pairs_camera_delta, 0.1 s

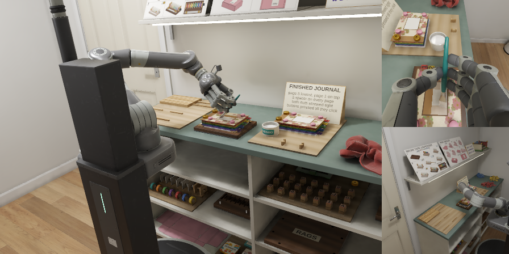R 174 -106 1497, 66 71 -22, -62 36 -69, 5, tips 0 -16 175, 30 11 178, 0 12 177, -30 12 178. Base. Camera 1435, -11 -92 -37

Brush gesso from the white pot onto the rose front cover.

position x=-15 y=-2 z=+13 rotation rx=-0.1 ry=+0.0 rz=+0.2 grip=-5 thumb thumb_x=+0 thumb_y=+21 thumb_z=-11 index index_x=+0 index_y=-12 index_z=-5 middle middle_x=+0 middle_y=-11 middle_z=-5 ring ring_x=+0 ring_y=-12 ring_z=-5 | base forward=+0 left=+0 turn_left=+0.0
